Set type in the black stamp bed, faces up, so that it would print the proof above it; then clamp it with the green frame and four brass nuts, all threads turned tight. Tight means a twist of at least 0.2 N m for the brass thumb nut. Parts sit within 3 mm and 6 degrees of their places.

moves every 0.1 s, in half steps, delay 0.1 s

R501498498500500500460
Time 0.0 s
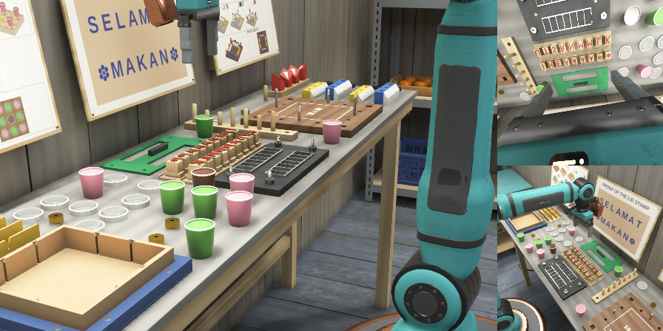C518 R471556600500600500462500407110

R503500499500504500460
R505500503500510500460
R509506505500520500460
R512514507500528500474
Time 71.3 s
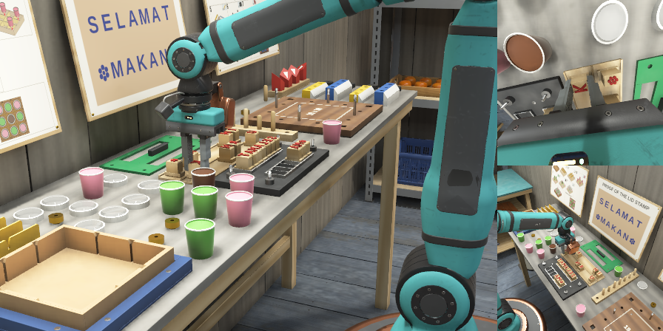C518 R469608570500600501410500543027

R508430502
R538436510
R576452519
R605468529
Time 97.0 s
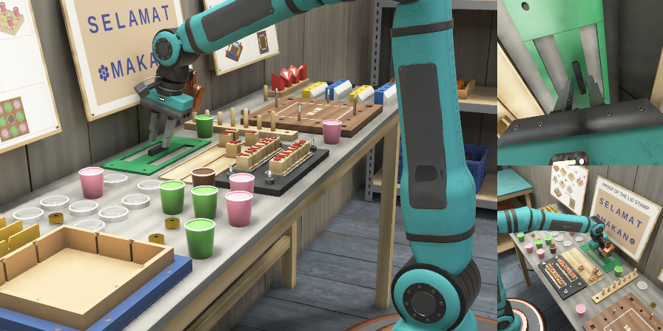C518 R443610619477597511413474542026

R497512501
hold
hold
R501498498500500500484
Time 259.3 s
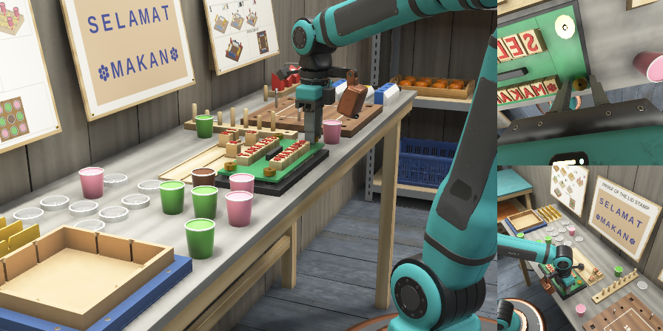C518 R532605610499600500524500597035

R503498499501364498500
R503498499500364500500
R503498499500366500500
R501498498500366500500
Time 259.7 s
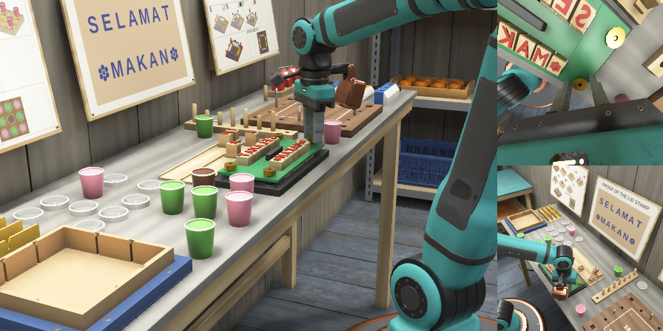C518 R532605610500600500445500583035

R501498498502366501500
R500498500502366501500
R501498498500366500500
R503498499500366500500
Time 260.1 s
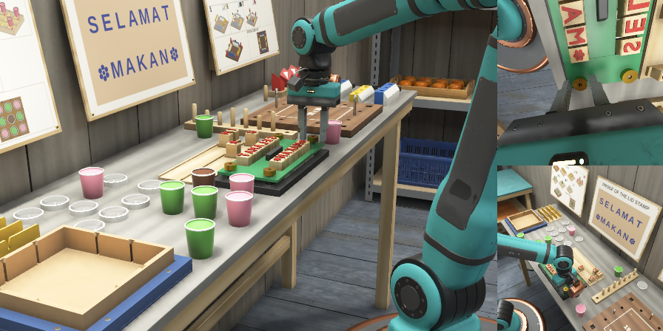C518 R532605610500600500401500517035

R503498499500366500500
R503498499500366500500
R501498498500366500500
R501498498499366502500
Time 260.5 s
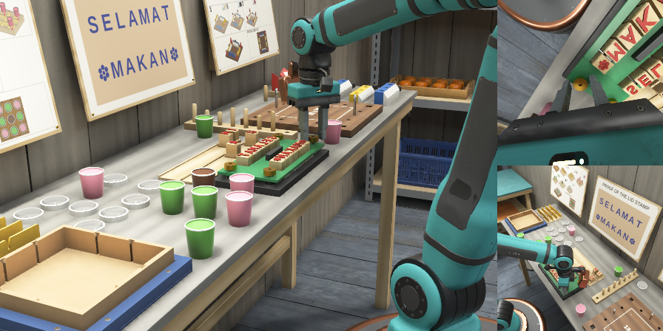C518 R532605610501600500421500439035

R500498500499366502500
R502498501500366500500
R502498501500366500500
R503498499500366500500
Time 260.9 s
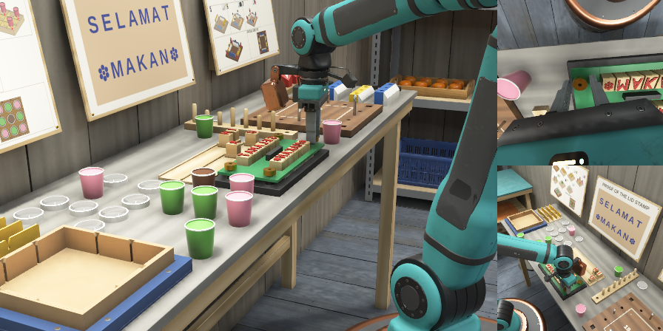C518 R532605610501600500491500400035

R501498498500374500500
R501500498500410500500
hold
hold
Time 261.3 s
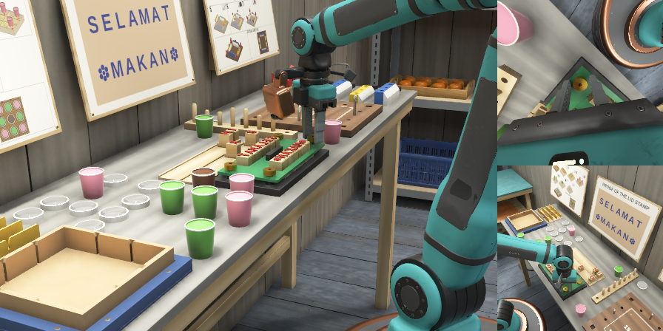C518 R532605610500600500555500417035

R503498499500498500480
hold
hold
hold
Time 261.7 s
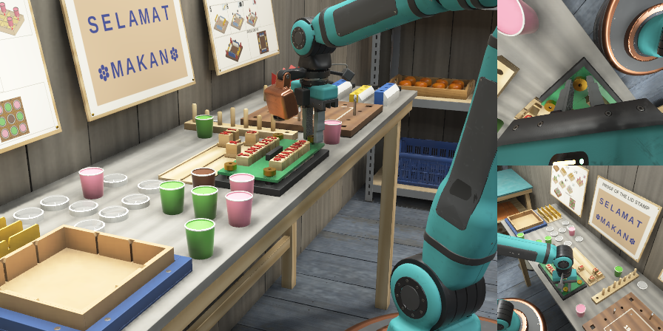C518 R532605610500600500558500418024

R501498498500508500500
R501498498500546500500
R501498498500588500500
R501500498500620500500
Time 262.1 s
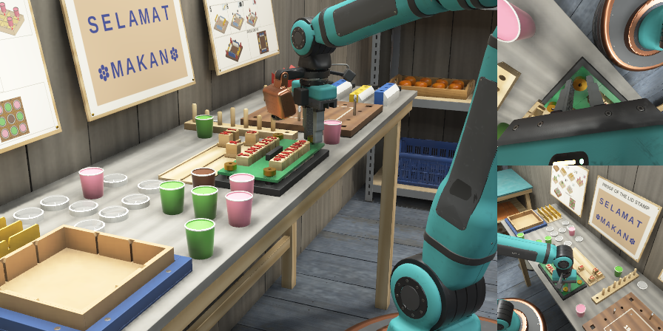C518 R532605610501600500537500407024

R501500498500630500500
R501500498500632500500
R501500498500632500500
R501500498502632501500
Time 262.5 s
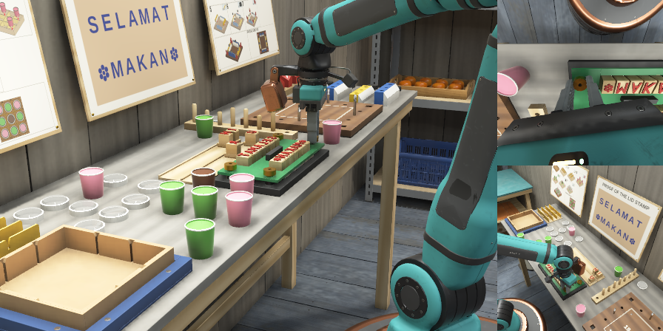C518 R532605610501600499459500409023

R501500498502634501500
R503500499502634501500
R503500499500634500500
R503500499500632500500
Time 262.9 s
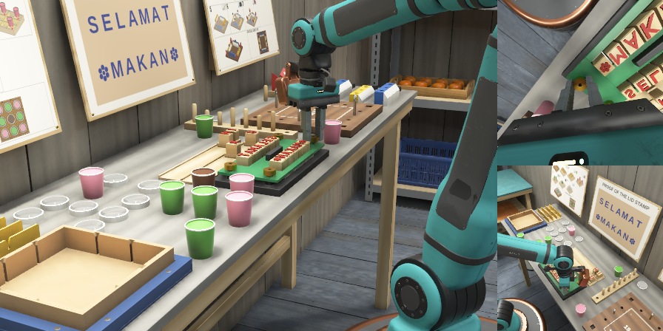C518 R532605610500600500405500468023

R501500498500632500500
R501500498500632500500
R501500498500634500500
R503500499500634500500
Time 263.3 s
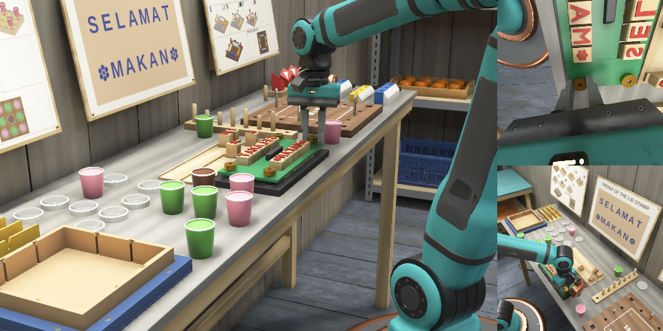C518 R532605610500600500411500547023

R503500499500632500500
R503500499500632500500
R503500499500632500500
R503500499500634500500
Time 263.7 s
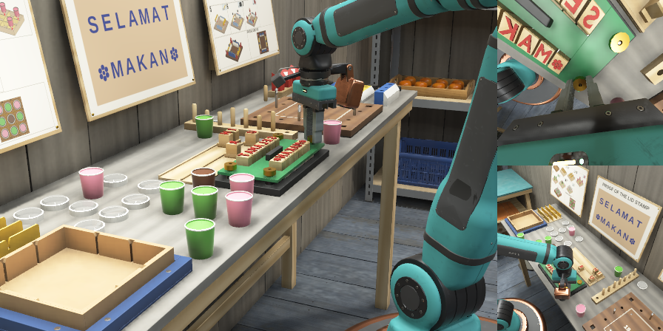C518 R532606610500600500473500596023

R503500499500634500500
R503500499500634500500
R503500499500626500500
R503500499500588500500
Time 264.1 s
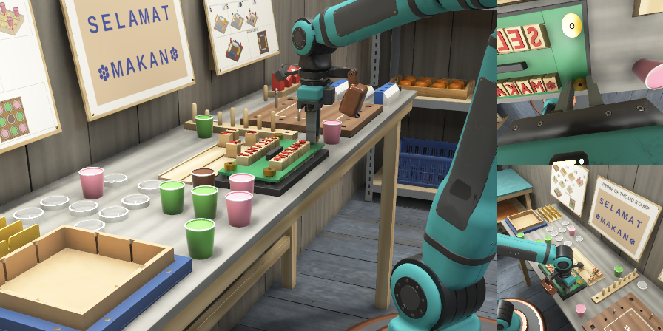C518 R532606610500600500551500586023

hold
hold
hold
hold
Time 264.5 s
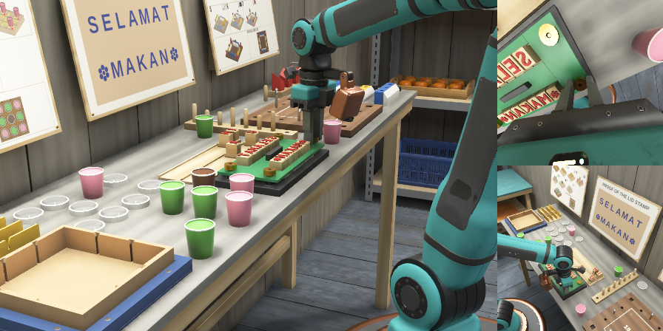C518 R532606610500600500567500574023

R501498498500500500500
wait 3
R503498499500498500510
R503498499500488500500
R503498499500450500500
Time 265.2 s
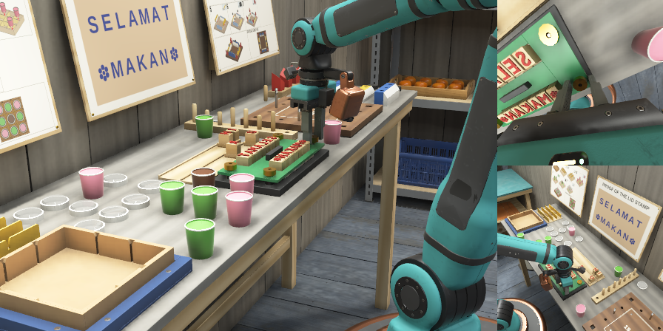C518 R532606610500600500565500576033

R501498498500408500500
R501498498500380500500
R500498500500368500500
R500498500500366500500
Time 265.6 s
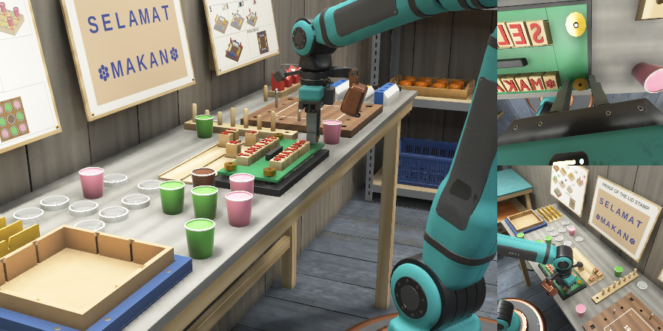C518 R532606610500600500508500600033

R501498498500366500500
R503498499502366501500
R503498499502366501500
R503498499502366501500
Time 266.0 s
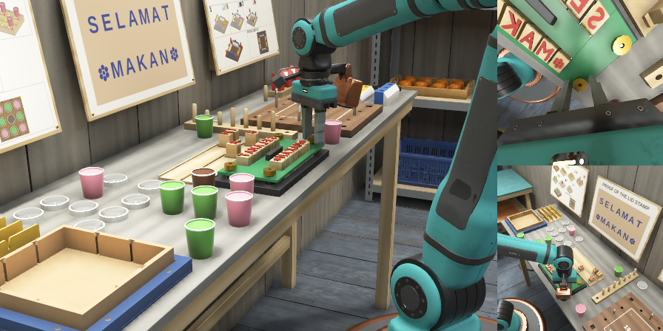C518 R532606610500600500432500573033

R501498498500366500500
R501498498500366500500
R501498498500366500500
R503498499500366500500
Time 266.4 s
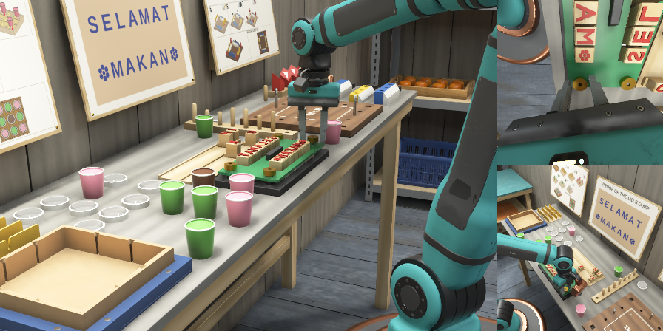C518 R532606610500600499400500500033

R503498499500368500500
R503498499500368500500
R501498498499366502500
R501498498499366502500
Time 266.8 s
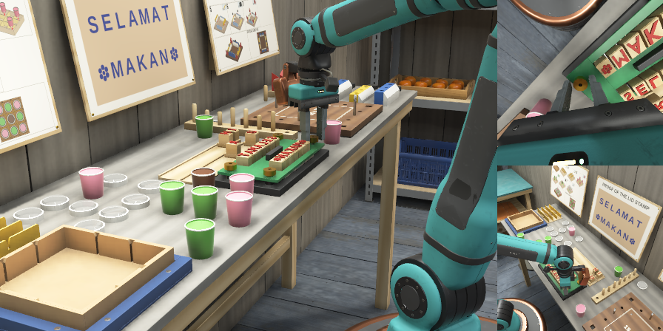C518 R532606610501600499431500427033

R500498500499366502500
R502498501500366500500
R503498499500366500500
R501498498500366500500
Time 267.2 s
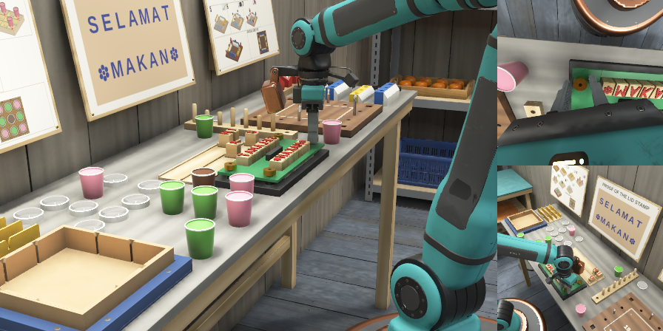C518 R532605610501600500506500400033

R501498498500366500500
R500498500500366500500
R503498499500366500500
R503498499500368500500
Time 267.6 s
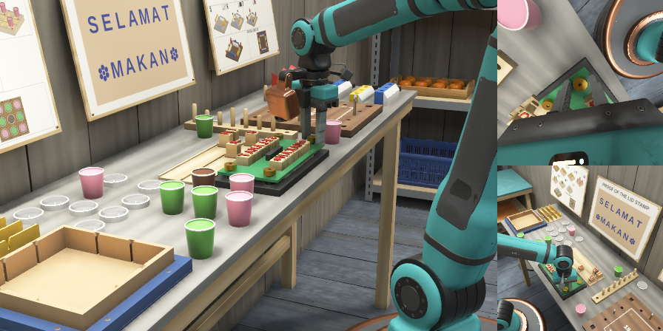C518 R532605610501600500577500437033

R503498499500368500500
R500498500498366499500
R500498500498374499482
R500498500500414500500
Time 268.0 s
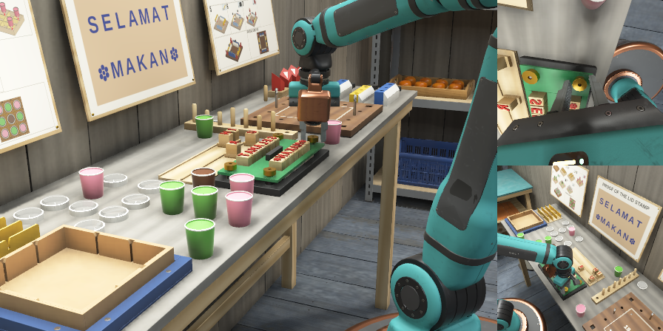C518 R532605610500600500599500512024

R503500499500466500500
R503500499500536500500
R503500499500588500500
R503500499500622500500
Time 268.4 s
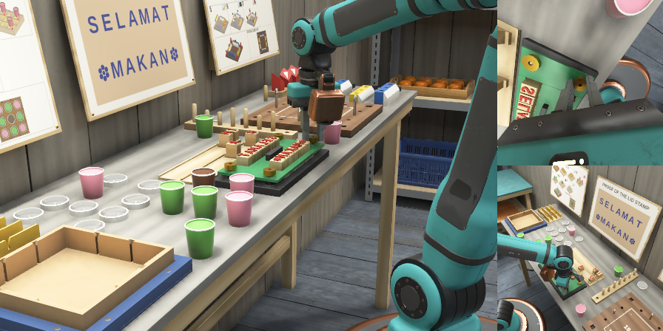C518 R532605610500600500600500507023

R501500498500632500500
R501500498500636500500
R501500498500636500500
R501500498500634500500
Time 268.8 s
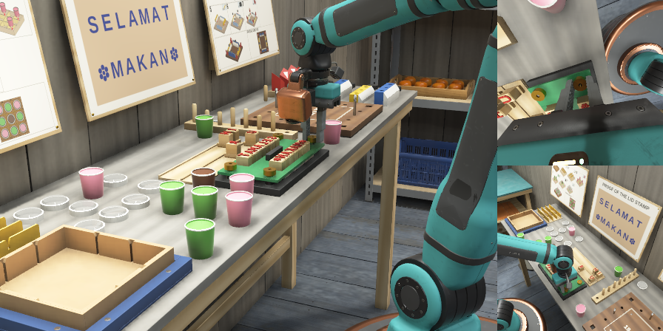C518 R532605610501600500573500432023

R501500498500634500500
R501500498500634500500
R501500498500634500500
R501500498502634501500
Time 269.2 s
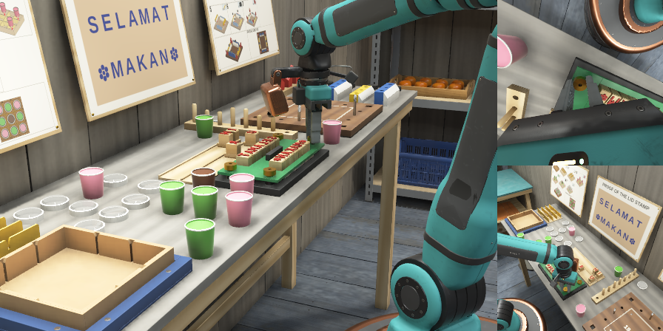C518 R532605610501600499500499400023

R501500498502634501500
R501500498502634501500
R501500498500634500500
R500500500500634500500
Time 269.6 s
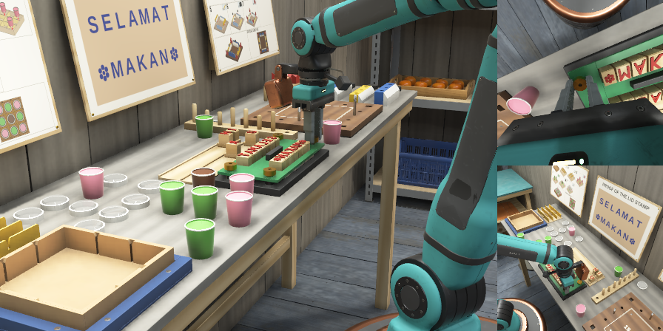C518 R532606610500600499427500432023

R502500501500634500500
R502500501502632501500
R502500501502632501500
R502500501500634500500
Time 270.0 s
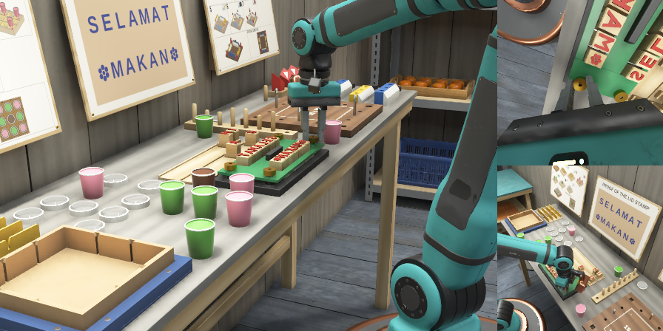C518 R532606610500600500400500506023

R502500501500634500500
R503500499500634500500
R503500499500634500500
R503500499500634500500
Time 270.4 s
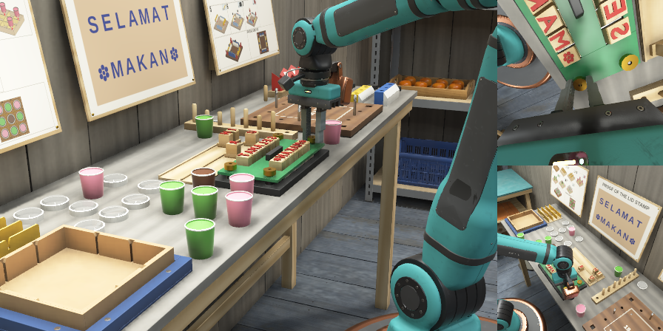C518 R532606610499600500436500577023

R503500499500634500500
R503500499500634500500
R503500499500634500500
R503500499500634500500
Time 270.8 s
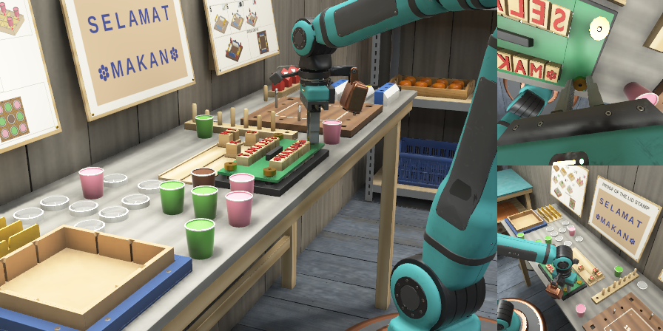C518 R532606610500600501513500599023

R503500499500626500500
R503500499500588500500
R503500499500544500500
R503500499500514500500
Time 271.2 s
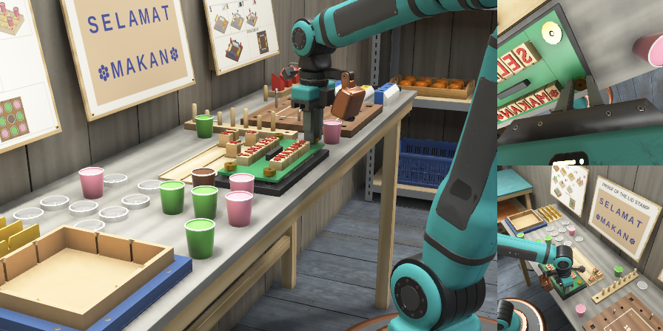C518 R532606610500600501566500575023

hold
hold
R503500499500496500510
R503500499500488500500
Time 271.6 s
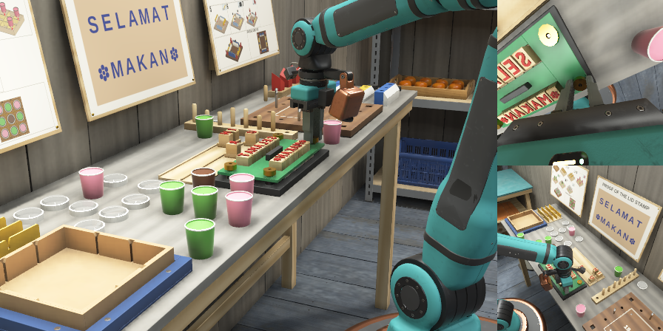C518 R532606610500600501567500575033

R503498499500450500500
R501496498500408500500
R501496498500378500500
R501498498500368500500
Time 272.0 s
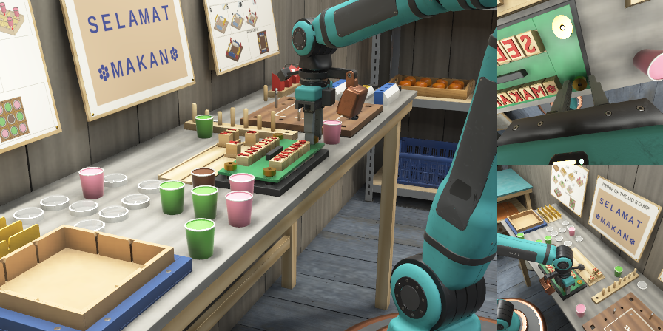C518 R532606610500600500528500596033

R501498498500366500500
R501498498500366500500
R501498498500366500500
R503498499502366501500
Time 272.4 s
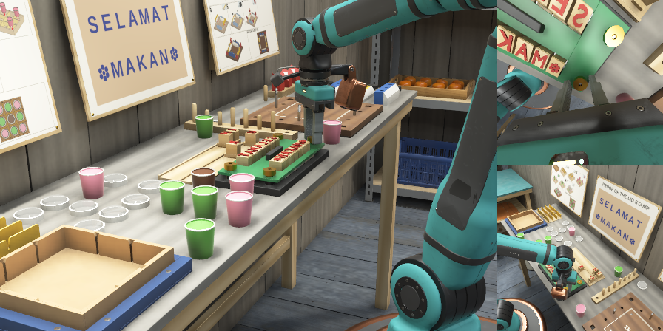C518 R532606610500600499448500586033

R502498501502366501500
R503498499502366501500
R501498498500368500500
R501498498500368500500
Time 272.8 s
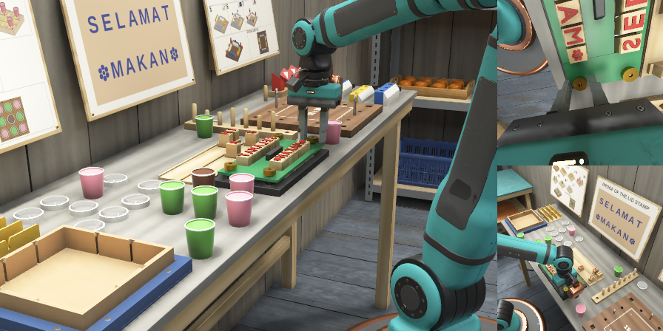C518 R532606610500600500402500521033

R501498498500366500500
R503498499502366501500
R503498499500366500500
R503498499500366500500
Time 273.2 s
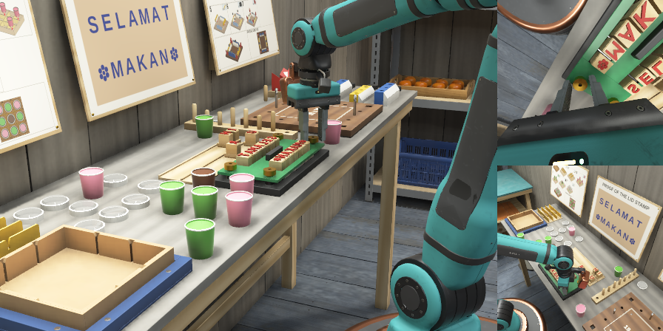C518 R532606610500600500418500443033

R500498500500366500500
R500498500499366502500
R501498498499366502500
R503498499500366500500
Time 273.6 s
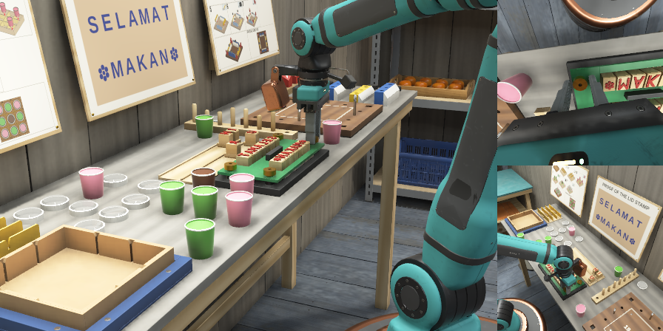C518 R532606610500600500486500401033

R503498499500366500500
R501498498500368500500
R500500500500368500500
R500500500500366500500
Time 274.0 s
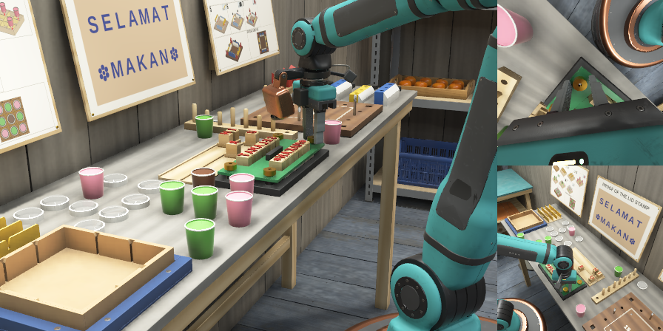C518 R532606610500600500562500422033

R503498499500366500500
R503498499500366500500
R501498498500366500500
R500498500501374498482
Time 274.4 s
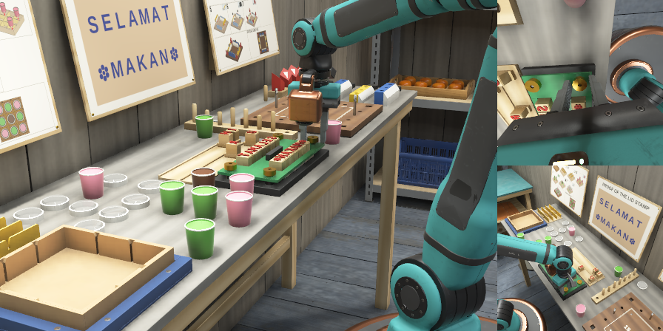C518 R532606610500600500600500493033

R500498500501414498500
R503498499500466500500
R503498499500536500500
R503498499500590500500
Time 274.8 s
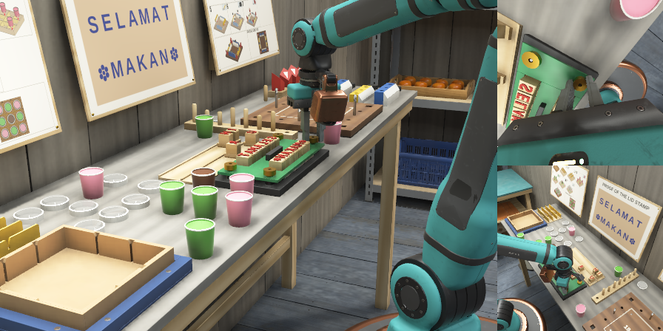C518 R532606610500600500597500523023

R503498499500622500500
R503498499500632500500
R503498499500634500490
R503498499500636500500
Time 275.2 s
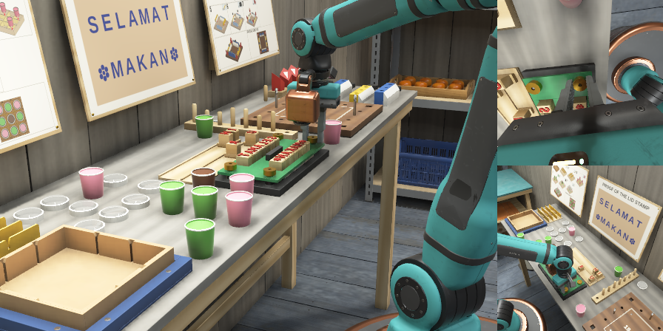C518 R532606610500600500586500449023

R501498498500636500500
R501498498500636500500
R501498498500634500500
R503498499500634500500
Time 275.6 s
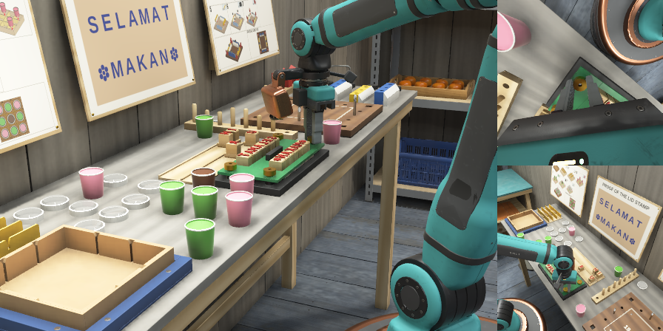C518 R532606610501600500521500402023

R503498499500634500500
R503498499500634500500
R501498498502634501500
R501498498502634501500
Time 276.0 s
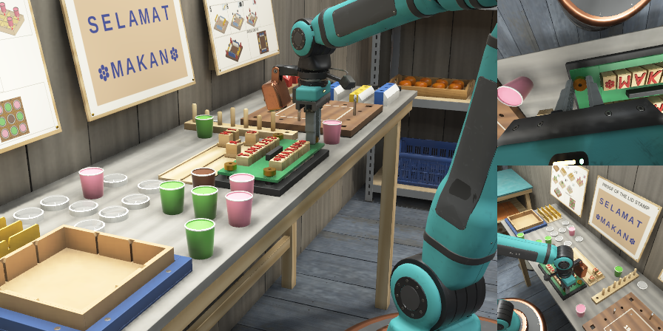C518 R532606610501600499443500418023

R501498498502634501500
R503498499500634500500
R503498499500634500500
R503498499500634500500
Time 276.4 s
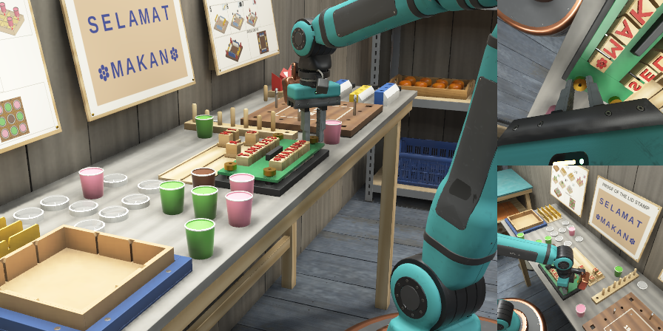C518 R532606610500600499401500486023

R503498499500634500500
R503498499500634500500
R503498499500634500500
R503498499500634500500
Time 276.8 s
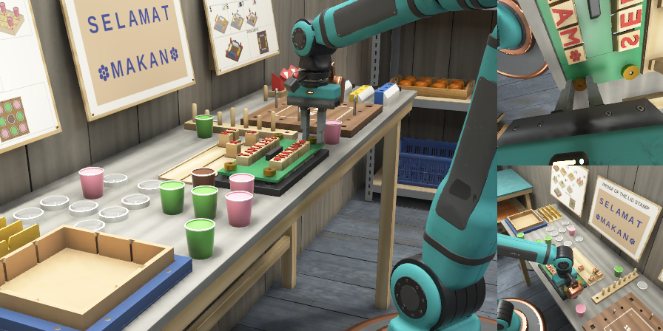C518 R532606610500600500422500563023

R503498499500634500500
R503498499500634500500
R503498499500634500500
R503498499500632500500
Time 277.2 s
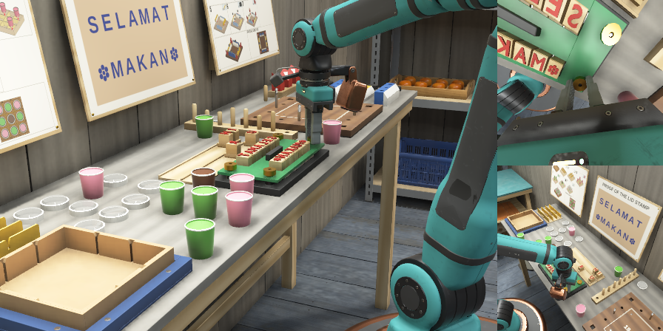C518 R532606610500600500493500600023

R503498499500632500500
R503498499500626500500
R503498499500590500500
hold
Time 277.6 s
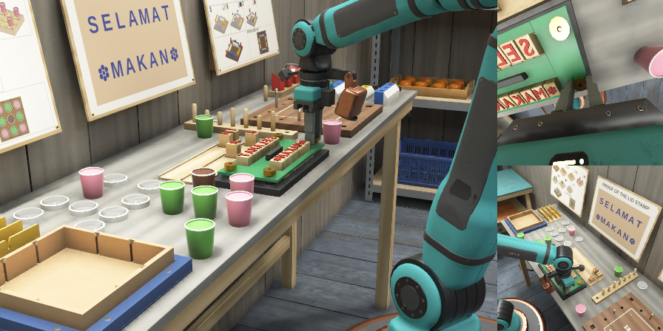C518 R532606610500600500562500578023

hold
hold
hold
R503498499500498500510
R503498499500488500500
